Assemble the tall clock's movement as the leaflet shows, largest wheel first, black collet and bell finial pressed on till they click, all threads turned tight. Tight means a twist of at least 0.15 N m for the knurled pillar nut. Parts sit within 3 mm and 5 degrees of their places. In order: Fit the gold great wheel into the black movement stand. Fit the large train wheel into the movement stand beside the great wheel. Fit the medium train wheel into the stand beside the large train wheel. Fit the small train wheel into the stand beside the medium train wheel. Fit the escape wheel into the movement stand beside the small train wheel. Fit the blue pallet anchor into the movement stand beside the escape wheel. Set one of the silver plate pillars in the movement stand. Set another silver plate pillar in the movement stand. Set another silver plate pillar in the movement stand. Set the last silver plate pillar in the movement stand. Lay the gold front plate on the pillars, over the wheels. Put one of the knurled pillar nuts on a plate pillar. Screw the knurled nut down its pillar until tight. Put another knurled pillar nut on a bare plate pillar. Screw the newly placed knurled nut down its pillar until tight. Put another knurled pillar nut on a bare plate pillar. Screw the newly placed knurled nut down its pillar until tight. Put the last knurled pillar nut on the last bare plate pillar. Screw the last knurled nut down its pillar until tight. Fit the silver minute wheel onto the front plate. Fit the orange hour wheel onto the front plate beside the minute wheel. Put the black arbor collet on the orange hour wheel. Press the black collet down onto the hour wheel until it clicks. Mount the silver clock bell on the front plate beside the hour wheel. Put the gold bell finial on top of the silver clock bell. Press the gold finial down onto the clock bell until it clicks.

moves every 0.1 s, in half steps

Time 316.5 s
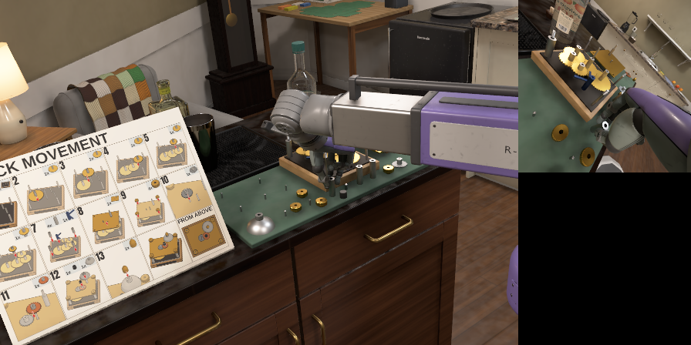C527 R522638503500600500571500570007t515537622i524556621m507560623r492529571l483531563e526588467

R502476502
R502462500
R504452501502496500500
R503448505502490500500
R503448509500480500500
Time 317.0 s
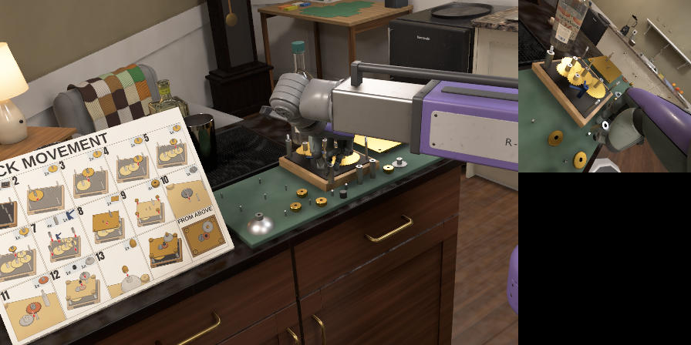C527 R522629504500600501569499572007t515537622i524556621m507560623r492530570l483531563e527580467

R500448512500470500500
R500452512500464500500
R502454514500462500500
R501460516500462500500
R501466518502462502500
